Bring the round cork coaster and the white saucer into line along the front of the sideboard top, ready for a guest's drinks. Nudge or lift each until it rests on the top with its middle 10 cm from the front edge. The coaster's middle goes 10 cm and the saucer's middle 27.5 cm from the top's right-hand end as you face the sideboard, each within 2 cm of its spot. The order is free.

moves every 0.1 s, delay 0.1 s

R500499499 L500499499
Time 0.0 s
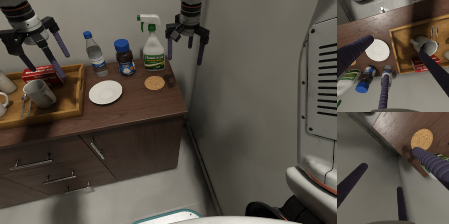C553 R516606395500600500402500479116e543506306 L403597367500600500402500479116e420502274

R495503500500495500500
R487509502500488500500
R479515505500484500500
R473519507500483500500
R471522506500483500500
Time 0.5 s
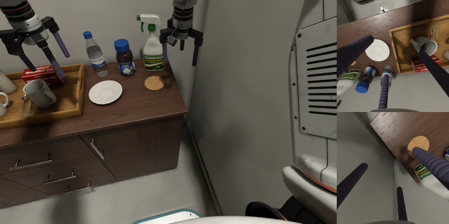C553 R507613397500600499409500458116e540511312 L403597367500600500402500478116e420502274

R471523506501483500500
R471523506501483501500
R473524506501482501500
R475526506501483500500
R476528505500483500500 L501499499
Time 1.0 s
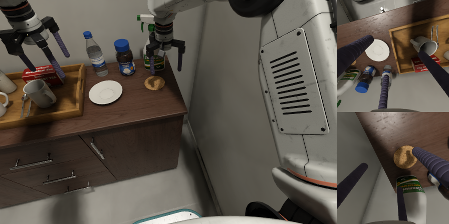C553 R493625401500600500426500432116e535520319 L403597367500600500402500478116e421502274

R478529504500483501500
R482530504501483501500
R487527503501483501500
R491521501501483500500
R496512501501488500500
